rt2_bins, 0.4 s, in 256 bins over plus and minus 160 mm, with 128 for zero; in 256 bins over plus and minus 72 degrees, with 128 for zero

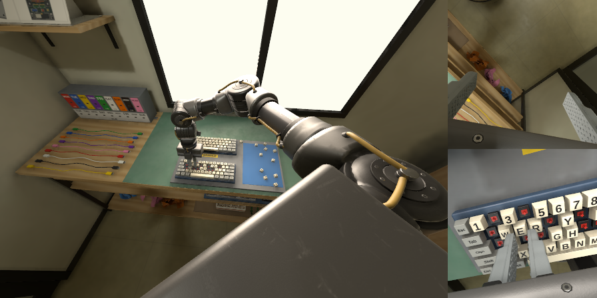R 553 -138 835, -12 9 -99, -62 -79 0, 15. L 432 450 1194, 0 0 -100, 0 100 0, 110. Head -33 50. Camera 116 -41 1456, 54 -35 -77, -54 -84 0

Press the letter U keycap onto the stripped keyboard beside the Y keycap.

0 99 89 144 128 128 118 204 128 128 128 128 128 128 0 128 128
